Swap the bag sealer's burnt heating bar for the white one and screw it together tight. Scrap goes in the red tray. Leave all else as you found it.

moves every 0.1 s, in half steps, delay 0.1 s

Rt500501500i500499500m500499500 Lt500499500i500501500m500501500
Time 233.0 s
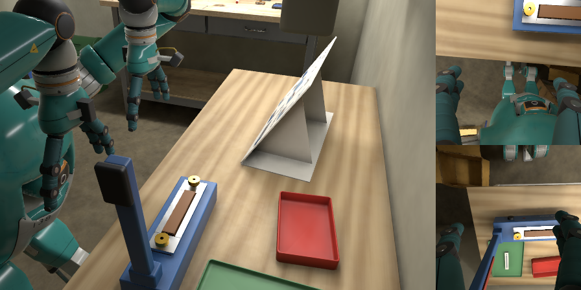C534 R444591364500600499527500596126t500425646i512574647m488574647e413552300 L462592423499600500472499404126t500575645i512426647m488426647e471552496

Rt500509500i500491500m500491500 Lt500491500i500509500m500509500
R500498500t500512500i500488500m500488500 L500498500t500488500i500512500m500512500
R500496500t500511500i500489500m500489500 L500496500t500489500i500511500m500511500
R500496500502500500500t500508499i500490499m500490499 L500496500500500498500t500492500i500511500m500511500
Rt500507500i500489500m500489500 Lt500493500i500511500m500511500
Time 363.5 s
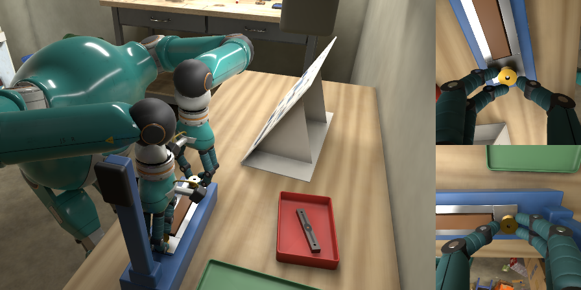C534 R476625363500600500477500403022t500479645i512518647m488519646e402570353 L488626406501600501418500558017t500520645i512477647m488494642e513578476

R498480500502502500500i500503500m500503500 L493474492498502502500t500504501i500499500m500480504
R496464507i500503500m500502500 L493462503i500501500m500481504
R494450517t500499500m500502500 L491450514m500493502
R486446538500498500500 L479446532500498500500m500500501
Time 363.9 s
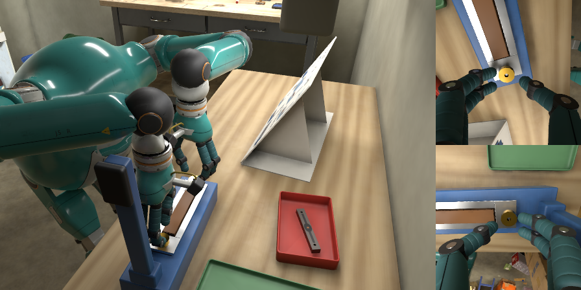C534 R475619364500600500475500403029t500476645i512522647m488522646e402569353 L487620406500600499419500559033t500524645i512476647m488474647e512575476

R478448559500496500500 L465448548500496500500m500504500
R470450574 L457452560e507454536
R467456581500498500500t500496500i500504500m500505500 L449454569500498500500t500504500i500496500m500497500e503442544
R467458581t500487500i500513500m500513500 L449458569t500513500i500488500m500488500e502452539
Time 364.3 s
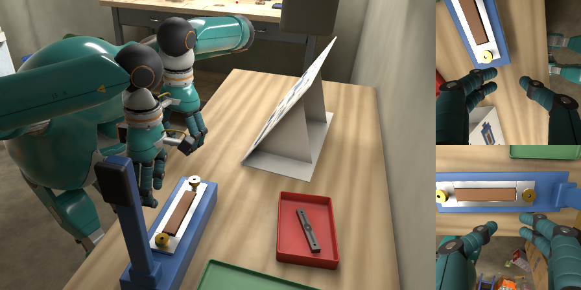C534 R470608377501600500477500403030t500476645i512523647m488523646e400565355 L479609417500600499418501557031t500525646i512476647m488476647e513567482

R470462575t500486500i500514500m500514500 L456464562t500514500i500486500m500486500e502468531
R478472557i500511500 L468474546
R485484534 L480482528
R493492515 L489490512
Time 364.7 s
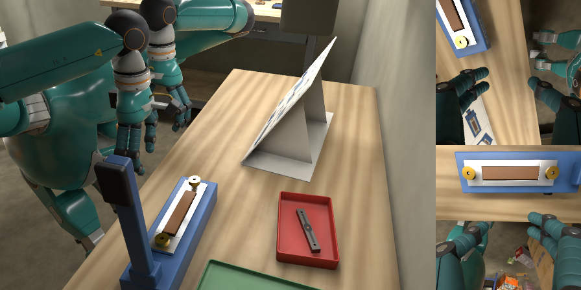C534 R463600392501600500477500403058t500462645i512537647m488537646e400560357 L470601430500600499418501557058t500538646i512463647m488463647e513559490

hold
hold
hold
hold
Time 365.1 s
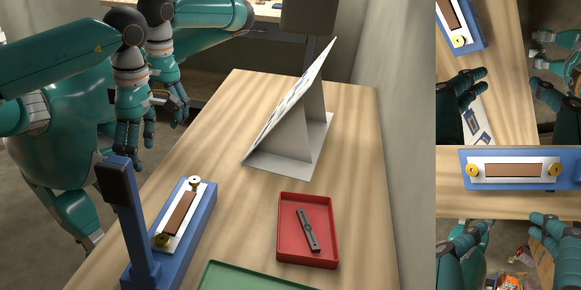C534 R463600392500600500477500403059t500461645i512537647m488537646e400559357 L469601430500600500418500557059t500539646i512462647m488462647e513558490

hold
hold
hold
hold
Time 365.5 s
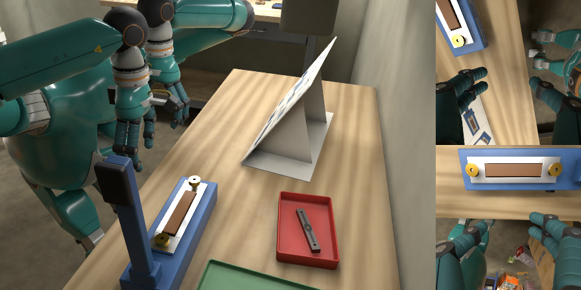C534 R463600392500600500477500403059t500461645i512537647m488537646e400559357 L469601430500600500418500557059t500539646i512462647m488462647e513558490

hold
hold
hold
hold
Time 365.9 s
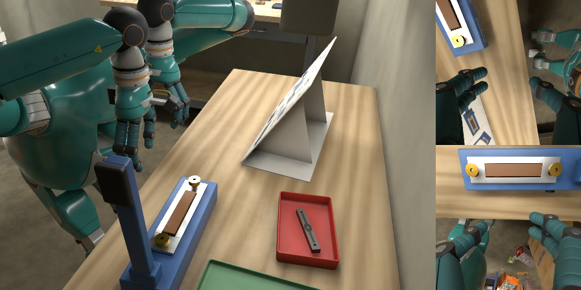C534 R463600392500600500477500403059t500461645i512537647m488537646e400559357 L469601430500600500418500557059t500539646i512462647m488462647e513558490

done
